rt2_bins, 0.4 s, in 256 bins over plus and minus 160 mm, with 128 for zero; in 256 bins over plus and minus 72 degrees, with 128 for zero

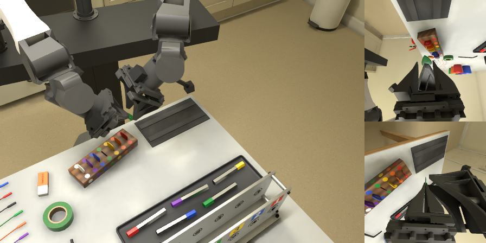R 508 -19 110, 19 69 -70, -1 71 70, 1. L 505 4 111, 0 -71 -71, 99 12 -12, 36. Camera 1039 -135 709, -58 30 -76, 39 92 6

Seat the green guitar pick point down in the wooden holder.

0 135 106 110 103 111 139 255 108 168 143 143 139 153 133
